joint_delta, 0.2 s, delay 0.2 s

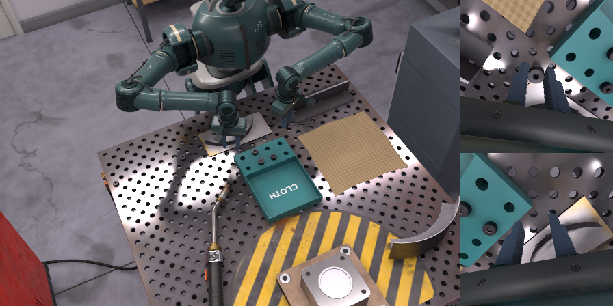R joints 111 47 -108 118 -79 82 -81, 393 -175 933, 0 -1 -100, -52 -85 1, 34. L joints 104 23 -97 106 -77 85 -72, 393 37 945, -1 0 -100, 43 -90 -1, 21. Torso joints 333. Base. Camera 1464 -525 2322, -59 19 -79, 39 92 -8

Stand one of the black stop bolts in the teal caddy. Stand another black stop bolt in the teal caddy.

R538705477602476555469500 L492345502316510499633494 T499 B500500500
